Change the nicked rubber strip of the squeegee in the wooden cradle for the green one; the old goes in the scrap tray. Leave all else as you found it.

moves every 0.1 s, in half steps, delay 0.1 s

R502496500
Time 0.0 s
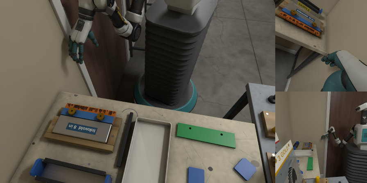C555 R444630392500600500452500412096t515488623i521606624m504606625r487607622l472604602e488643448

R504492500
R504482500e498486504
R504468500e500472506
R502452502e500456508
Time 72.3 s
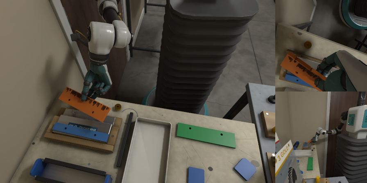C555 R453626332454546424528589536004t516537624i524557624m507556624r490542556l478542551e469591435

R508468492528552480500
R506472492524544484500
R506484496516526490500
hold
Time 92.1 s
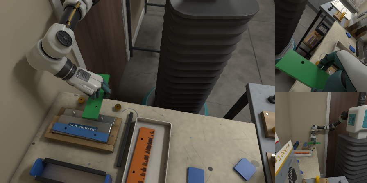C555 R460633341500600500599500486048t515515624i524577625m507578624r490542556l478542551e455574416

R501496468500554500500
R501496462500564500500
R501494458498570500500
R501496460498570500500
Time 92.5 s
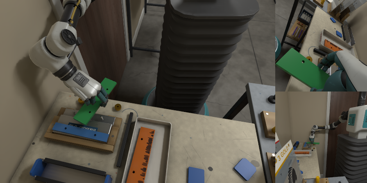C555 R460633334500600501587500451048t517515624i524577625m506577625r490543556l478542551e454572419

R497496468498570500500t501522496
R492496476498570500500
R486496486498570500500
R484496494498570500500
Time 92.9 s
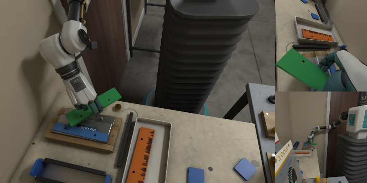C555 R458633328500600500555500416048t517515624i524577625m506577625r490543556l478542551e452570424

R482496498498570500500
R484496500498572500500
R484498498498570498500t500522496
R486498498498566500500
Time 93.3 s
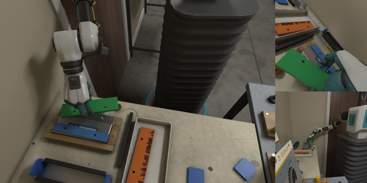C555 R454633327500600499510499401048t517515624i524577625m506577625r490543556l478542551e452569430

R488502498500550500500
R494506498500532500500
R496506500500516500500
R500502500
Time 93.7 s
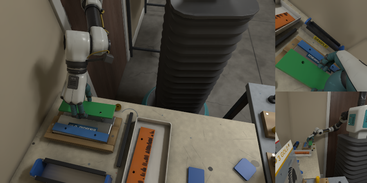C555 R452634327500600498480498402048t515515624i524577625m506578625r490543556l478542551e457577432

hold
hold
R502500498504498502500
R504504496508498504500
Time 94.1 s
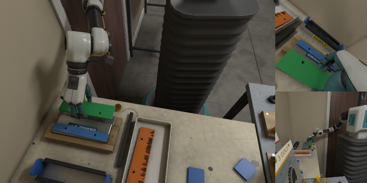C555 R452635327500600498479498402048t515515624i524577625m506578625r490543556l478542551e458579432

R504506496
R504506496
R502508498
R502510500
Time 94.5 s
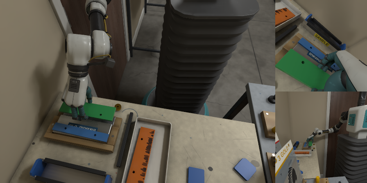C555 R452636326499600502480501402048t515515624i524577625m506578625r490543556l478542551e461583430

R502510502
R502508500
hold
hold
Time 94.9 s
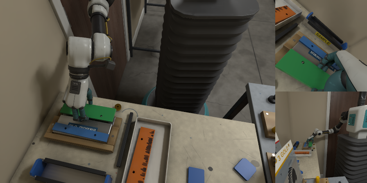C555 R452639327498600502480501402048t515515624i524577625m506578625r490543556l478542551e463585430

hold
R502498500t502517498i498489499m500494499
Rt501506500i499496500m500498500
Rt500499500i500501500m500501500
Rt500497500i501503500m500503500
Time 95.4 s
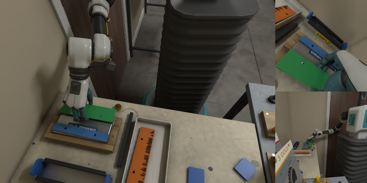C555 R452639327498600502480501402049t515514625i524578626m506578625r490543556l478542551e463585430

Rt500496500i501505500m500505500
Rt500495500i500506500m500505500r500498503l501498503
Rt500497500l501497504
Rt500499500i499502500r500498507l500499504
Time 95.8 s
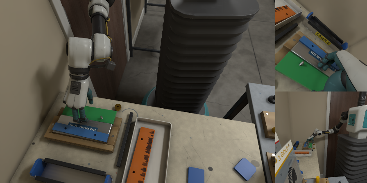C555 R452639327498600502480501402060t515509625i524584626m506583625r490542558l478541552e463585430

R502496500r500500504l500499503
R502484500r500500503
R504474500r500500502l500500502
R504468500r500500502l501500502
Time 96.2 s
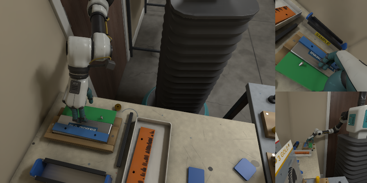C555 R452638327499600502479501402061t515509625i524585626m506584625r490541563l478539556e463585430

R502474500r500500502
R502482500r500500502l500500502
Rl500500502
R502496500502500500500r500499501
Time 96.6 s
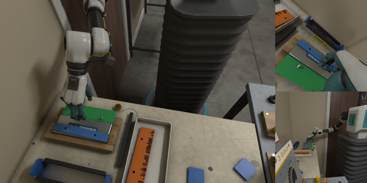C555 R452634327498600502480501402061t515509625i524585626m506584625r490541565l478539558e459580430

hold
hold
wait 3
R502498498
hold
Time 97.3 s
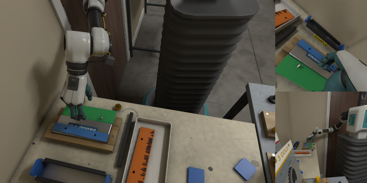C555 R452634327499600502480502402061t515509625i524585626m506584625r490540566l478539559e459580430

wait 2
R502496500
Rt500498500i499503500m500495498
Rt500492501i497510501m499481490
Rt500484500i494517499m499464470
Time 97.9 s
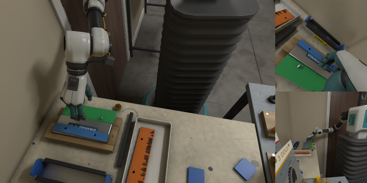C555 R452634327498600502480502402061t515508625i523585626m506583625r490540566l478539559e459581430

Rt500483498i493516497m500467456
Rt500488497m501481462
Rt500494498
Ri499502500
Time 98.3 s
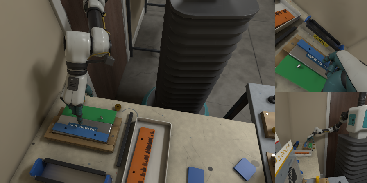C555 R452634327499600502480502402069t515491624i516604624m506544581r490540566l478539559e459581430

Rm500500498
hold
hold
hold
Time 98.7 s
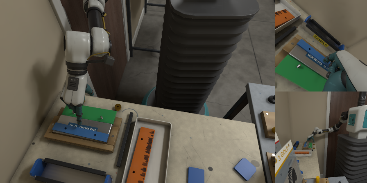C555 R452634327498600502480502402072t515488623i515606624m506543574r490540566l478539559e459581430

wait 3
R500498492t500515501i500489502
R498498484t500518498
R498498478498500500500t500516495i500486499
R498496474t501512488i500489492
R496498470t501510486i500488486
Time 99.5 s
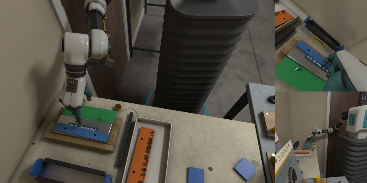C555 R451634324499600502480502402048t515505621i515593625m506543574r490540566l478539559e461583427

R497496466t501510489i501489485
R497498464500502500500t500506494i501491490
R495498462i500497496
R495498462498502498500t500501499i499501500
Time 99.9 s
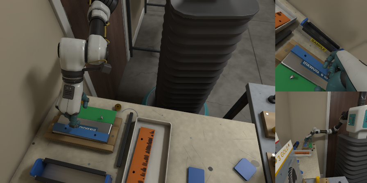C555 R450634318499600501479501402028t516518607i516577609m506543574r490540566l478539559e466589421

R495496462i500499500
R495500466
R496504472
R498508482
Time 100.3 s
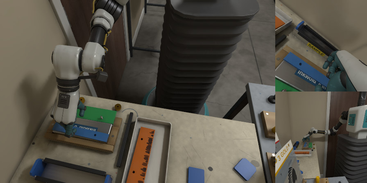C555 R449634310500600501478501402026t516519606i516575608m506543574r490540566l478539559e471592412

R500510488
R500512494
R502512496
R502510500
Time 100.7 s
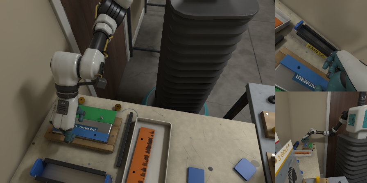C555 R448636307500600501478501402025t516519606i516575608m506543574r490540566l478539559e474593408

R502508500
hold
hold
hold
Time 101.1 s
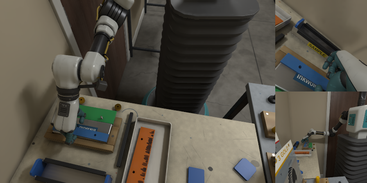C555 R448639307500600501478501402025t516519606i516575608m506543574r490540566l478539559e475594407

hold
hold
R502496502
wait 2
R502508502
R502518504498500500500
R502524504
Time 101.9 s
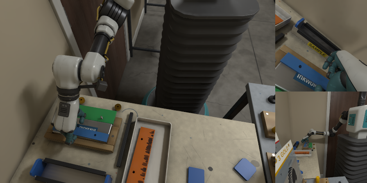C555 R448640307500600501478501402025t516519606i516575608m506543574r490540566l478539559e475594407

R502522502498502500500
R502514502
hold
hold
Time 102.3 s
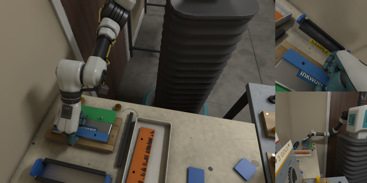C555 R448644307500600500478500403025t516519606i516575608m506543574r490540566l478539559e477596408

Rt501500500
Rt500501500
R502496500t501504500i501495500
Rt500504500
Ri501495500
Rt500502500i501495500
Ri500499500
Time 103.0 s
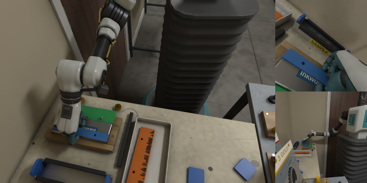C555 R448644307500600500478500403019t517523606i517570608m506543574r490540566l478539559e477596408

Rt501503500
Rt500503500
Rt500504500
Rt500503500
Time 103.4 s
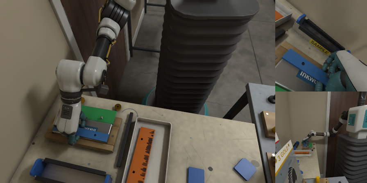C555 R448644307500600500478500403016t517526606i517569608m506543574r490540566l478539559e477596408

Rt501503500
hold
Rt500498500
Rt499500499i500496499m500500499r500500499l501500499
Rt500501498i501495498m500500497r500500497l501500498
R502492502t500503499l500500497
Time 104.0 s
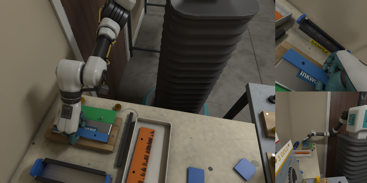C555 R448644307500600500478500403014t517528606i517569608m506543574r490540566l479539559e477596408

R502484502t501504499i501496499m500500497r500500497
R502474500t500505499i500496499m500500497r500500497l500500498
R502466500i500495498m500500497l501501498
R504466506t500506498i500494498m500500497r500501497l501501498
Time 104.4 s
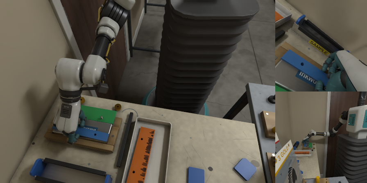C555 R448642308500600500478500403012t518528606i518567608m506544570r490540562l478539556e476595408

R506470520500498500500t500507497i501493497m500500497l500501498
R507480532t500508496i501492497m500500497r500501498l500500498
R509490544500498500500m500500497r500501498l500500498
R511498548500498500500
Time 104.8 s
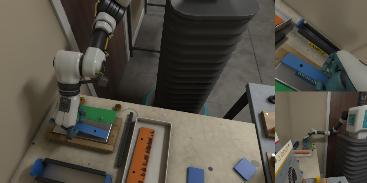C555 R448637311500600500478500402012t517528607i517567608m506544566r490541559l479541554e472593413

R513500550t501508497m500501498r499501498l500501498
R513500548500498500500
R511498544
R509498532500498498500r500501499
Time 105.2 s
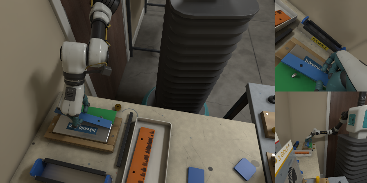C555 R450637320500600499479499402012t518528607i517567608m506544563r490542557l478541551e466588424

R506498516
hold
hold
hold
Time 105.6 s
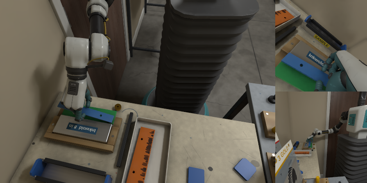C555 R451638324501600499480499402013t518528607i517567608m506545563r490543556l478541551e463585429

hold
hold
R500498500498498494500
R500498500498496488500
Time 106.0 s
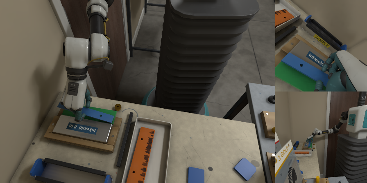C555 R451638324501600499480500402013t518528607i517567608m506545563r490543556l478541551e463585429

R498498500496496484500
R500496500496496482500
R498496500496496482500
R500496500496496482500
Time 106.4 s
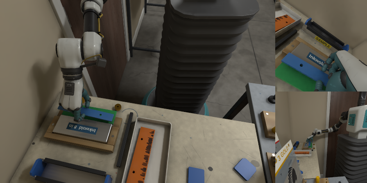C555 R451638324512599497483499401013t518528607i517567608m506545563r490543556l478541551e459580429

R500498500498498488500
hold
hold
hold
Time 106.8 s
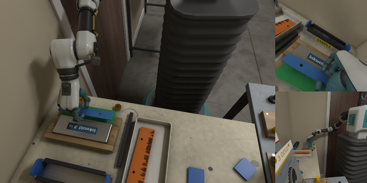C555 R451638324519598496484499401013t518528607i517567608m506545563r490543556l478541551e457577429

hold
hold
R504496498
hold
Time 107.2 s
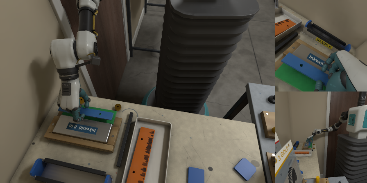C555 R451638324519598496484499401013t518528607i517567608m506545563r490543556l478541551e457577429

hold
hold
R504504500
R504510500498500500500
R504514500
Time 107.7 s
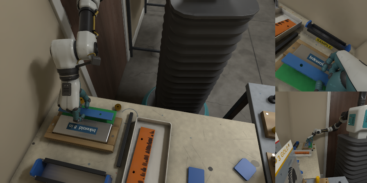C555 R451638324519598496484499401013t518528607i517567608m506545563r490543556l478541551e457578428

R502512500
R502512500
R502510500
hold
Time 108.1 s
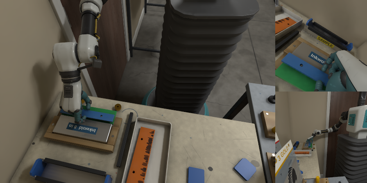C555 R452642324519598496484499401013t518528607i517567608m506545563r490543556l478541551e459581428

hold
hold
R502498500t500506497i501494498
Rt500502499i500498499
Rt500499500i500501500
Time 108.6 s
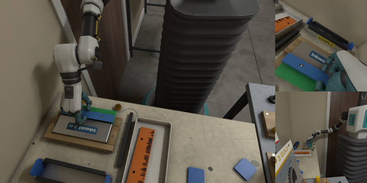C555 R452643324519598496484499401013t518528607i517567608m506545563r490543556l478541551e460582428

Rt500496501i500503500
Rt499494501i499506500
Rt499493501i499506500m500499505r500499502l500500503
Rt499495499m500500506r500498506l500499503
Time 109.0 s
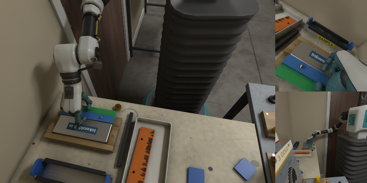C555 R452643324519598495484498401018t518525607i517570608m506545563r490543556l478541551e460582428

Rm500500506r500500505l501498506
R502494500m500500506r500499503
R504482500500500502500r500500502l500500503
R506470502502500504500m500500503r500500502l500500502
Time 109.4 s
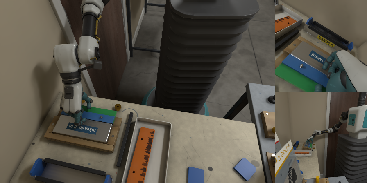C555 R451643324519598496484499401024t517520606i516574608m506544571r490541562l479539557e460582428

R510470504502498510500r500500502l500500502
R512476504504496516500m500500501r500500502
R514482504504494518500r500500502
R516484504504494518500r500500502
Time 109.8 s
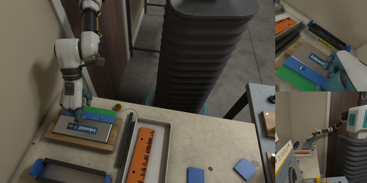C555 R452638324513599497485499401024t517520606i516574608m506544574r490541564l478539559e458579429

R514488504504496516500r500499501
R512490504504496514500r500499501
R508492502
R504496502500498504500
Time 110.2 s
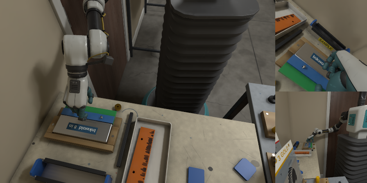C555 R454636325502600500489500401024t517520606i516574608m506544574r490540566l478539559e460581430

R502498500500500502500
hold
hold
hold
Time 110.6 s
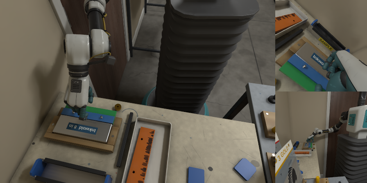C555 R454636326500600500489500401024t517520606i516574608m506544574r490540566l478539559e460582430

Rt500500501i500501502m500500501
Rt501495509i500507510m500501512
Rt501485516i501519516m499513534
Rt500474515i505526513m499544547
Rt499475507i507521505m501557536
